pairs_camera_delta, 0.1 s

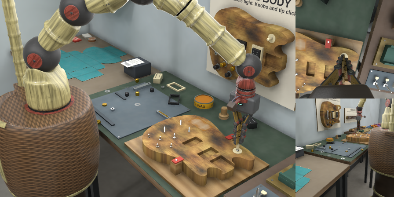R 326 141 1325, 2 88 48, 76 30 -58, 0. Base. Camera 1695, -2 -88 -47

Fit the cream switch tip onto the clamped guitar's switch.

position x=+0 y=+1 z=+1 rotation rx=+0.0 ry=+0.0 rz=+0.0 grip=+1 | base forward=+0 left=+0 turn_left=+0.0
